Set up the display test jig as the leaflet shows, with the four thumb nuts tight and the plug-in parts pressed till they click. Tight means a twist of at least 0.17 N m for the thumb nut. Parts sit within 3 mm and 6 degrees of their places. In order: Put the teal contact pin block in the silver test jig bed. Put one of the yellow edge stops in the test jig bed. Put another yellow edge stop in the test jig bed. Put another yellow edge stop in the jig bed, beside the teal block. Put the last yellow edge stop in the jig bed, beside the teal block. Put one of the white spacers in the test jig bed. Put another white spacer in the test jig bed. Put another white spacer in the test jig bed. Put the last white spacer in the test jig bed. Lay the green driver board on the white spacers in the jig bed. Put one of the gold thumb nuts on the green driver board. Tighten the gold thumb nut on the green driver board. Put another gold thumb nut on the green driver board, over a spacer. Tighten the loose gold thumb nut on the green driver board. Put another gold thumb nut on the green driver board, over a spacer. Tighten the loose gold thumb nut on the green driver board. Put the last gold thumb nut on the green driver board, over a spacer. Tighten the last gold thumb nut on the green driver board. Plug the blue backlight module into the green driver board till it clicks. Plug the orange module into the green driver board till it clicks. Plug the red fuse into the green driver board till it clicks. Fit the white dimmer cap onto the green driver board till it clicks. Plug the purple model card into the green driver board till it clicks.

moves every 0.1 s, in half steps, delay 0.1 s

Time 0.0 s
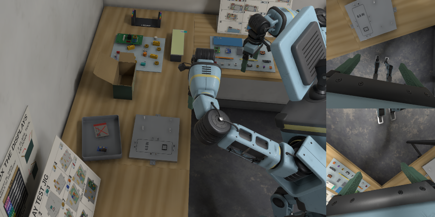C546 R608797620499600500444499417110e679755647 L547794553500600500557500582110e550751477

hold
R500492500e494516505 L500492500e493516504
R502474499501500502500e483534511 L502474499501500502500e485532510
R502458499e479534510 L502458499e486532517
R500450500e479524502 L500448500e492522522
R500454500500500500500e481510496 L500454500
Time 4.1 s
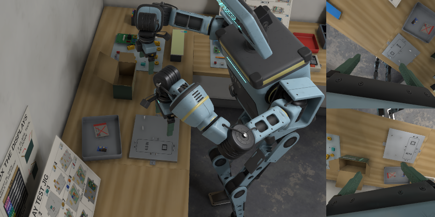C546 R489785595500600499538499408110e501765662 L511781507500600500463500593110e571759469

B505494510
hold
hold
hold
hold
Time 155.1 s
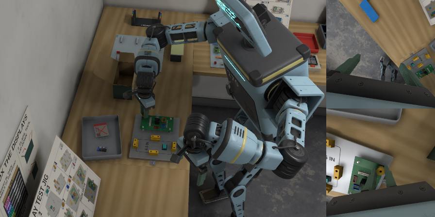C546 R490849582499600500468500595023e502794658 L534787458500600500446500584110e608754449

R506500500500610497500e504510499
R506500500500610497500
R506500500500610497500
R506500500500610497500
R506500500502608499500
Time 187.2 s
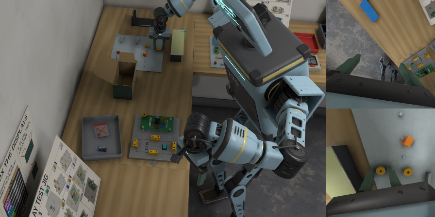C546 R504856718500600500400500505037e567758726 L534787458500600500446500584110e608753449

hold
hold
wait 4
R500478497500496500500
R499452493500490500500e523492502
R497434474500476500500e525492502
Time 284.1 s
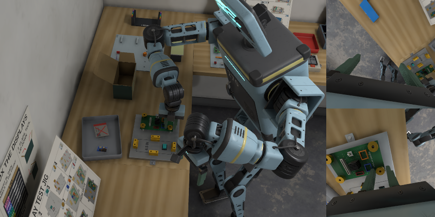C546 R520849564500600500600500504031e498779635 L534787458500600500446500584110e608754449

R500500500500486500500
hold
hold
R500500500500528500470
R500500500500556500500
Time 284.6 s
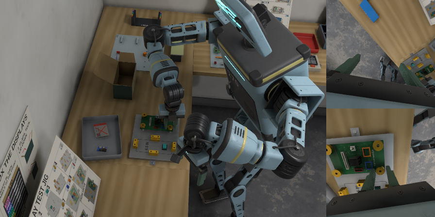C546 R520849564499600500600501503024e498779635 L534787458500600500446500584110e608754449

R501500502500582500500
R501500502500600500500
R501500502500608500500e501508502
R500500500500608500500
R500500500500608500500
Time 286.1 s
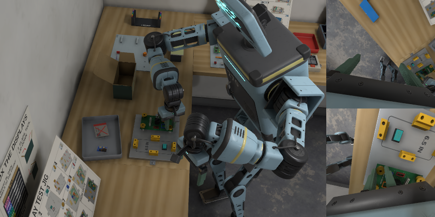C546 R520850564500600500403500474023e500792638 L534787458500600500446500584110e608754449

R500500500500608500500
R500500500500610500500
R500500500500610500500e504516499
R501500502500608500500
R501500502500608500500
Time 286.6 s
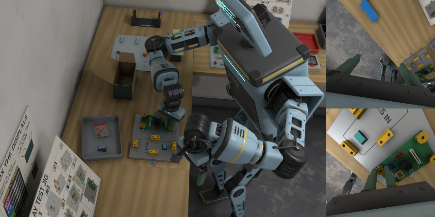C546 R520850564499600500426500568023e502797639 L534787458500600500446500584110e608754449

R501500502502608499500
R502500499502610499500
R502500499500610500500
R500500500500608500500
R501500502500608500500
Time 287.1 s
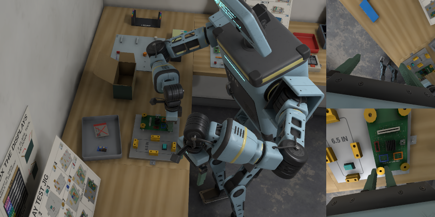C546 R520850564499600500518500598023e504804639 L534787458500600500446500584110e608754449

R501500502500606500500e512520498
R502500499500592500500
R502500499500566500510
R502500499500512500508
R500500500500460500500
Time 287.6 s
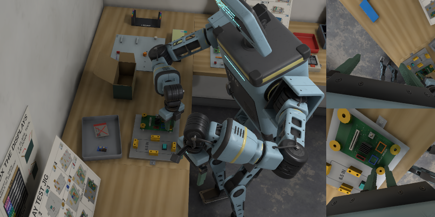C546 R520850564499600500573500568031e507808638 L534787458500600500446500584110e608754449

R498500501500420500500
R500500500500400500500
R500498500500392500500
R500500500500390500500
R500500500502390499500
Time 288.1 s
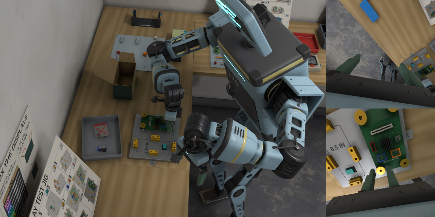C546 R520850564499600500494500600031e504802638 L534787458500600500446500584110e608754449

R500500500500392500500
R500500500499392498500
R500500500500390500500
R500498500500390500500
R501500502500390500500
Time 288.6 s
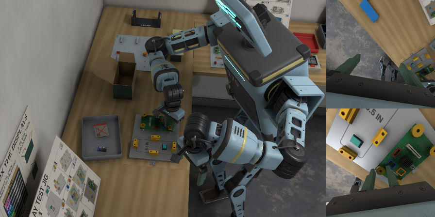C546 R520850564499600500412499548031e501796638 L534787458500600500446500584110e608754449

R500500500500390500500e492472499
R500500500500390500500
R499498498500392500500
R500500500502392499500
R500500500502390499500
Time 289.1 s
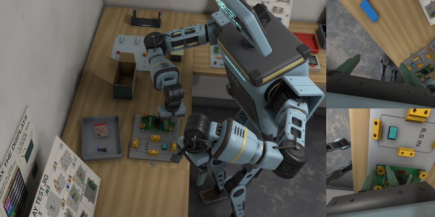C546 R520850564499600500413500451031e500790637 L534787458500600500446500584110e608754449

R500500500500390500500
R500500500499392498500
R500500500499392498500
R500500500500390500500
R500500500500390500500
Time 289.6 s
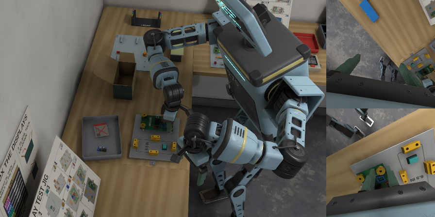C546 R520850564500600500496500400031e499786637 L534787458500600500446500584110e608754449

R500500500500390500500
R500500500500390500500
R500500500500390500500
R500498500500392500500e498478494
R500500500500392500500
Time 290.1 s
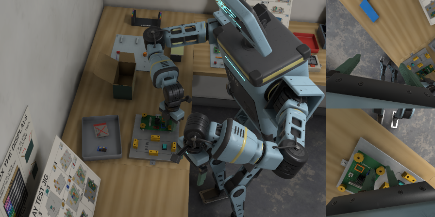C546 R520850564500600500583500444031e498781636 L534786458500600500446500584110e608754449

R500500500500394500500
R500500500502408499500
R498500501501428502500
R500500500500460500500
R500500500500486500500
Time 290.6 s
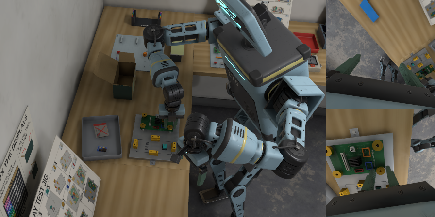C546 R520850564500600500599500513031e498779635 L534787458500600500446500584110e608754449

hold
hold
R500500500500528500470
R500500500500558500500
R500500500500584500500
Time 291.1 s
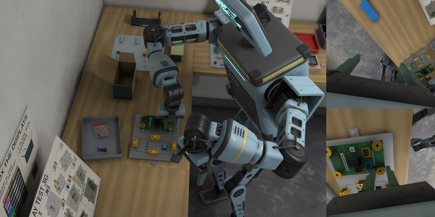C546 R520850564500600500600500494023e498779636 L534787458500600500446500584110e608754449

R501500502500600500500
R500500500500608500500e500508503
R500500500500608500500
R500500500500608500500
R500500500500610500500
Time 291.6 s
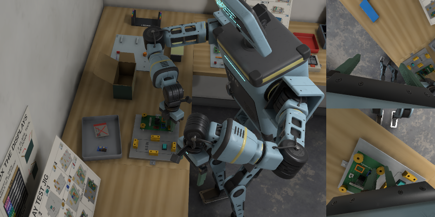C546 R520850564500600500551500414023e498783636 L534787458500600500446500584110e608754449

R500500500500610500500
R500500500500610500500
R500500500500610500500
R500500500500610500500
R500500500500610500500e503512500
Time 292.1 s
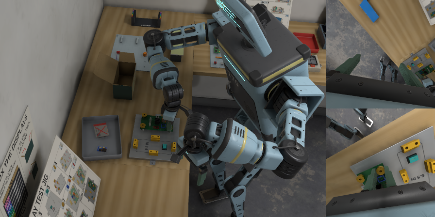C546 R520850564500600500454500411023e499788637 L534787458500600500446500584110e608754449

R500500500500610500500
R501500502500610500500
R501500502500608500500
R501500502500608500500
R500500500500610500500
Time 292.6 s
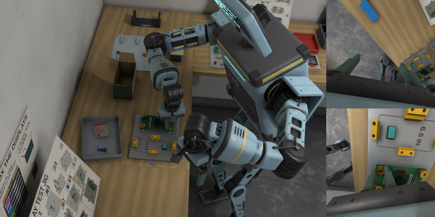C546 R520850564500600500400500492023e500793638 L534787458500600500446500584110e608754449

R500498500500610500500
R501498502500610500500e507516499
R501498502500610500500
R501498502502610499500
R503498500502610499500
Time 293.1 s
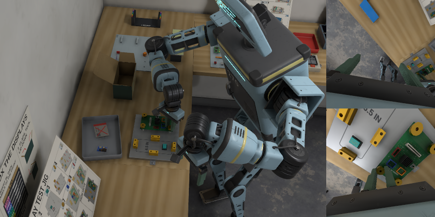C546 R520850564500600500441500581023e502798639 L534787458500600500446500584110e608754449

R503498500500610500500
R503498500500608500500
R503498500500608500500e507520499
R500498500500610500500
R502498499500606500500
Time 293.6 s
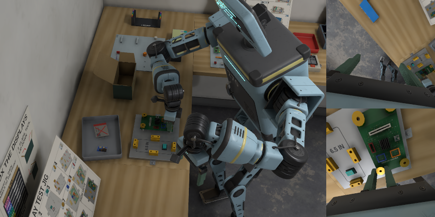C546 R520850564499600500537500593023e505805639 L534787458500600500446500584110e608754449

R502498499500592500500
R503498500500566500510
R503498500500512500508
R500500500500460500500
R497502500500422500500
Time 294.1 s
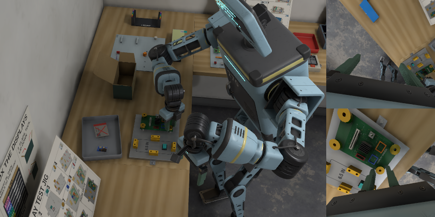C546 R520850564499600500565501576031e506807638 L534786458500600500446500584110e608754449

R500502500502400499500
R500500500502392499500
R500498500500390500500
R498500501499390498500
R500500500499390498500e488470502
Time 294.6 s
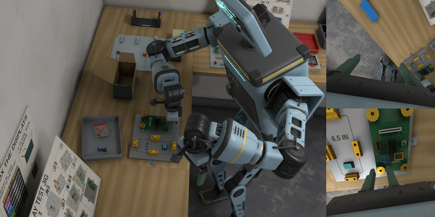C546 R520850564500600500474500597031e503801638 L534787458500600500446500584110e608754449

R500500500500392500500
R500498500500392500500
R501500502500390500500
R500500500500390500500
R500500500500390500500
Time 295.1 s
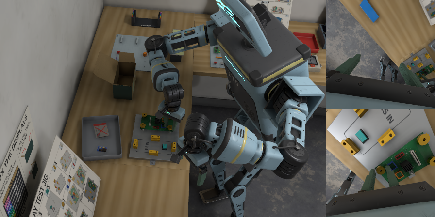C546 R520850564499600500404499529031e501794638 L534787458500600500446500584110e608754449

R500500500499390498500
R500500500499390498500
R500500500500392500500
R500500500500392500500
R500500500500390500500
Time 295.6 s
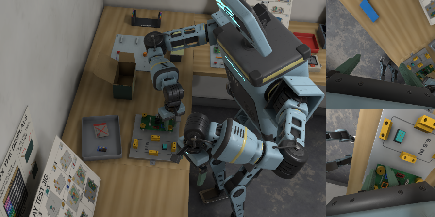C546 R520850564500600500424500434031e500789638 L534787458500600500446500584110e608754449

R500498500500390500500
R500500500500392500500e495476494
R500500500500392500500
R500500500500390500500
R500498500500390500500
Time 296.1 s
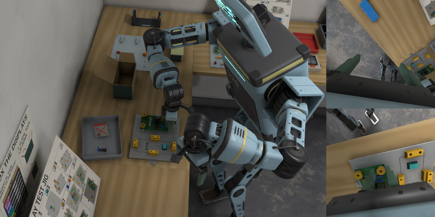C546 R520850564499600500516500401031e498784637 L534787458500600500446500584110e608754449

R500500500502390499500
R500500500502390499500
R500500500500392500500
R500500500500392500500
R500500500500394500500
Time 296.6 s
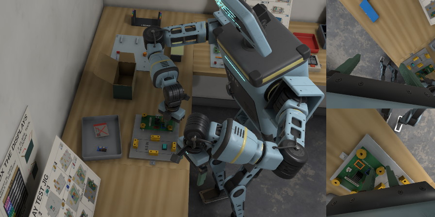C546 R520850564500600500592500461031e498781636 L534787458500600500446500584110e608754449

R500500500500408500500
R500500500500428500500
R500500500500460500500
hold
hold
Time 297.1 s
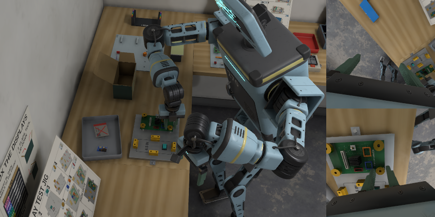C546 R520850564500600500599500513031e498779635 L534787458500600500446500584110e608754449

R500500500500528500470e500496500
R500500500500556500500
R501500502500582500500
R500500500500600500500
R500500500500608500500
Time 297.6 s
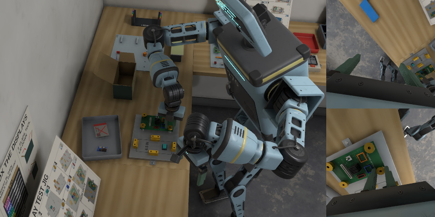C546 R520850564499600500591501458023e498780636 L534787458500600500446500584110e608754449

R500500500500610500500
R500500500500610500500
R500500500500608500500e503510503
R500500500500608500500
R500500500500610500500
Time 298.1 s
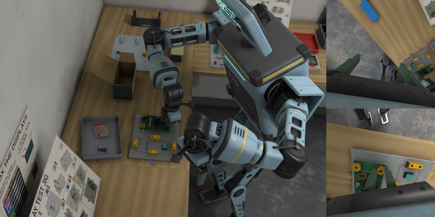C546 R520850564500600500513500401023e499784637 L534786458500600500446500584110e608753449

R500500500500610500500
R500500500500610500500
R500500500500610500500
R500498500500610500500e501512502
R501498502500608500500
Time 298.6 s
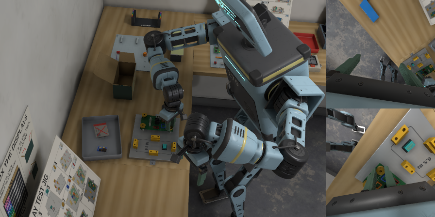C546 R520850564500600500423500437023e500789637 L534787458500600500446500584110e608754449

R501498502500608500500
R501498502500610500500
R501498502501610502500
R501498502501608502500
R501498502500608500500
